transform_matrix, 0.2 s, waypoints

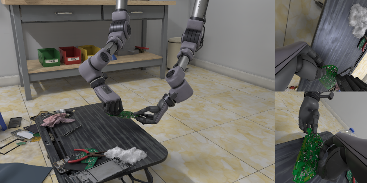R 517 -77 332, 3 2 -100, 26 97 3, 0, tips 15 37 109, 21 54 109, 5 44 67, -11 40 59, -27 38 54. L 479 20 334, 30 -95 -2, -17 -8 98, 0, tips 15 -42 124, 21 -54 126, 5 -52 124, -11 -49 122, -28 -48 109. Base. Camera 1411 348 795, -89 -31 -34, -33 94 1
right matrix: -0.967 0.255 0.027 0.517 0.256 0.967 0.019 -0.077 -0.021 0.025 -0.999 0.332; gripper: 0.000; thumb: 0.015 0.037 0.109; index: 0.021 0.054 0.109; middle: 0.005 0.044 0.067; ring: -0.011 0.040 0.059; little: -0.027 0.038 0.054
left matrix: 0.937 -0.170 0.305 0.479 0.296 -0.078 -0.952 0.020 0.185 0.982 -0.023 0.334; gripper: 0.000; thumb: 0.015 -0.042 0.124; index: 0.021 -0.054 0.126; middle: 0.005 -0.052 0.124; ring: -0.011 -0.049 0.122; little: -0.028 -0.048 0.109
base: 0.000 0.000 0.000

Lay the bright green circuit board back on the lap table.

right thumb: 0.016 0.043 0.106; index: 0.021 0.049 0.107; middle: 0.005 0.044 0.064; ring: -0.011 0.041 0.058; little: -0.027 0.039 0.052
left matrix: 0.937 -0.170 0.305 0.479 0.296 -0.077 -0.952 0.020 0.185 0.982 -0.021 0.334; thumb: 0.018 -0.070 0.110; index: 0.019 -0.032 0.116; middle: 0.005 -0.046 0.122; ring: -0.011 -0.043 0.119; little: -0.029 -0.048 0.109
